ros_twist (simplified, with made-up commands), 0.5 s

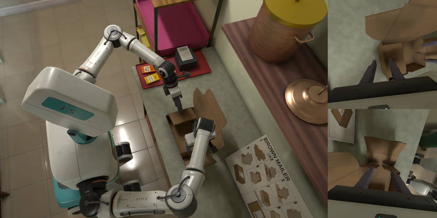R 503 -97 90, -2 0 -100, -100 -5 2, 63. L 501 133 83, 18 -34 -92, -1 -94 34, 44. Base. Camera 229 -395 1215, 15 43 -89, 96 -29 2

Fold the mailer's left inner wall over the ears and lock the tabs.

right_twist: {linear: {x: -0.001, y: -0.001, z: -0.048}, angular: {x: -0.01, y: 0.00, z: 0.00}}
right_gripper: {position: 0.048}
left_twist: {linear: {x: 0.000, y: 0.000, z: 0.000}, angular: {x: 0.00, y: 0.00, z: 0.00}}
left_gripper: {position: 0.044}
cmd_vel: {linear: {x: 0.000, y: 0.000}, angular: {z: 0.000}}
